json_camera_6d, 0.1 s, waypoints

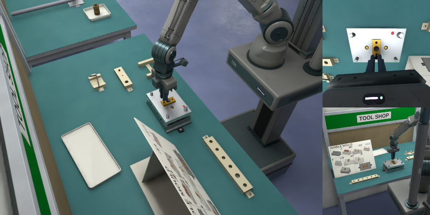R 11 -45 1149, 1 67 75, 54 62 -56, 8. Base. Camera 943, -1 -66 -75
{"arm": {"position": [0.011, -0.045, 1.149], "rotation": [0.839, -0.411, 0.357, 0.545, 0.623, -0.561], "gripper": 0.008}, "base": [0.000, 0.000, 0.000]}

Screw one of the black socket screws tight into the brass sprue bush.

{"arm": {"position": [0.011, -0.040, 1.156], "rotation": [0.839, -0.413, 0.353, 0.544, 0.624, -0.562], "gripper": 0.000}, "base": [0.001, 0.000, 0.000]}
